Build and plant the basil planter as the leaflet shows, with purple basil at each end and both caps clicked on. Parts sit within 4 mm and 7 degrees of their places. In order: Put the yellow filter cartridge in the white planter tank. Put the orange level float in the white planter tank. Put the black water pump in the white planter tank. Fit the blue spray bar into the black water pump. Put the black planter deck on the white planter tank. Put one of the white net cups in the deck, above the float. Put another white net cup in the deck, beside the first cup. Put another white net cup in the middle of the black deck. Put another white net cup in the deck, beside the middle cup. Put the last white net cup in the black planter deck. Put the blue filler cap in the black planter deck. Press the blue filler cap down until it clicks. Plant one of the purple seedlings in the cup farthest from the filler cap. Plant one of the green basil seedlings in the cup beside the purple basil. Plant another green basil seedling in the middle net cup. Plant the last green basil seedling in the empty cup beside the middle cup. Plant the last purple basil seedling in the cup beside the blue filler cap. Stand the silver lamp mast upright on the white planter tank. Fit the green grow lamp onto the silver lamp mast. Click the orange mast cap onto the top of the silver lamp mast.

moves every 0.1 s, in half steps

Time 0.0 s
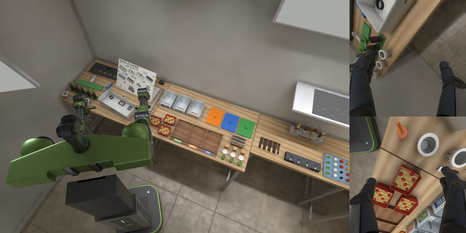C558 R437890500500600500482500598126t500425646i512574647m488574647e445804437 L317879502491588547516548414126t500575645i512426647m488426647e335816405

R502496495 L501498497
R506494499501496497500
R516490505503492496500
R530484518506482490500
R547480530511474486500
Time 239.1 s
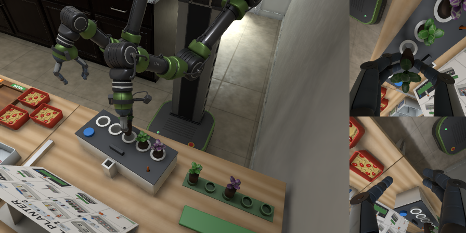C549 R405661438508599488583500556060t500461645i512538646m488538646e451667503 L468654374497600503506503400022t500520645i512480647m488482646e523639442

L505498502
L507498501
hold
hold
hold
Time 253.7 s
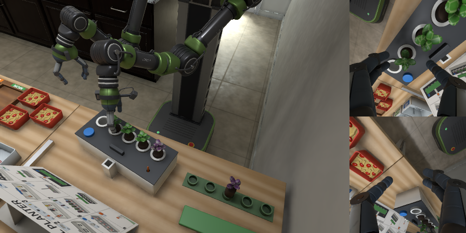C549 R405661438508599488583500556060t500461645i512538646m488538646e451667503 L458655380499600504506504400074t500547645i512455647m488455647e518636445

L612448448500490500500
L629468440499488498500
L637480438499488498500
L638488437497488499500
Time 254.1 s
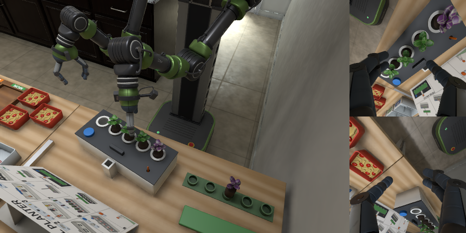C549 R405661437508599488583500556060t500461645i512538646m488538646e451667503 L476648371499600504512504401075t500547646i512455647m488455647e525638439

L640492436497488499500
L640496436497488499500
L640500436499486498500
L640502436499486498500
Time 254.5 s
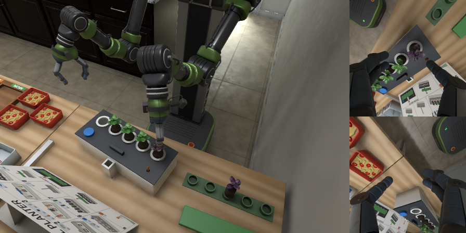C549 R405661438508599488583500556060t500461645i512538646m488538646e451667503 L498647361499600503518503402075t500547646i512455647m488455647e535642434

L640504436499488498500
L640506436497488499500
L640510436497488499500
L638514437497488499500
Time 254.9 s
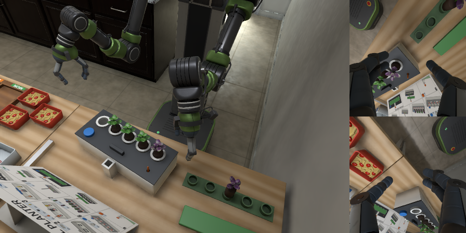C549 R405661437508599488583500556060t500461645i512538646m488538646e451667503 L520648350499600502525502403075t500547646i512455647m488455647e546643429

L638518437499488498500
L637524438499486498500
L636530436497486499500
L630540439497488499500
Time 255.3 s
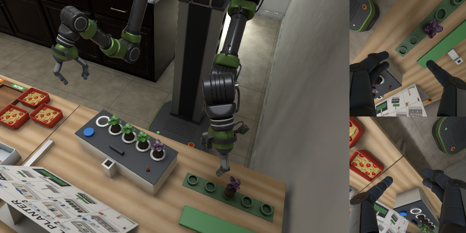C549 R405661437508599488583500556060t500461645i512538646m488538646e451667503 L541652339500600502532502405075t500547646i512455647m488455647e557643425

L619548447497488499500
L592554460497490499500
L563554475497492499500
L534540487
